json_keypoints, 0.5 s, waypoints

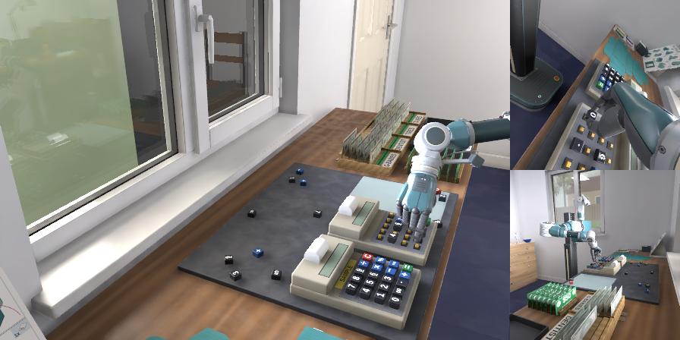R 324 -287 831, 0 0 -100, 0 100 0, 7, tips 15 31 124, 16 61 125, 7 45 62, -10 43 56, -22 41 51. Base. Camera 224 684 1413, 43 -80 -42, -88 -47 -1
{"arm": {"points": [323.7, -286.3, 951.0, 323.9, -300.1, 831.1, 323.9, -273.2, 831.0], "thumb": [15.0, 31.4, 123.6], "index": [15.5, 61.3, 124.8], "middle": [6.7, 45.4, 62.4], "ring": [-9.9, 42.6, 56.0], "little": [-21.7, 41.5, 50.6]}, "base": [0.0, 0.0, 0.000]}

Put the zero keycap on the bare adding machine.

{"arm": {"points": [322.2, -286.1, 942.7, 322.0, -296.2, 822.7, 322.2, -276.2, 822.7], "thumb": [16.2, 44.3, 119.8], "index": [17.7, 49.4, 120.5], "middle": [6.6, 44.6, 63.2], "ring": [-10.4, 42.1, 56.5], "little": [-21.1, 40.6, 51.3]}}
